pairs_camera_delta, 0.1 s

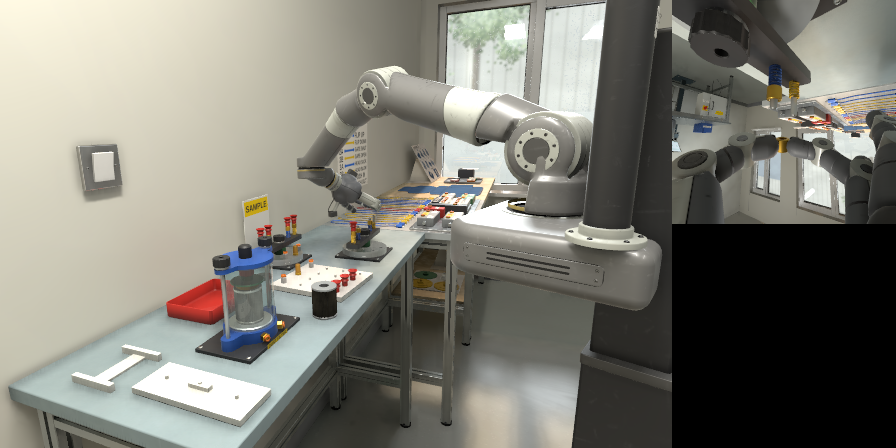R 125 -58 1439, 72 40 57, -53 -20 82, 8, tips 0 -18 158, 30 101 174, 0 13 160, -30 99 173. Base. Camera 1257, -3 -97 -22

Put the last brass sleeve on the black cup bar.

position x=+0 y=+8 z=+15 rotation rx=+5.2 ry=-6.8 rz=-9.1 grip=-8 thumb thumb_x=+0 thumb_y=+4 thumb_z=-2 index index_x=+0 index_y=+0 index_z=+0 middle middle_x=+0 middle_y=-5 middle_z=-3 ring ring_x=+0 ring_y=+0 ring_z=+0 | base forward=+0 left=+0 turn_left=+0.0
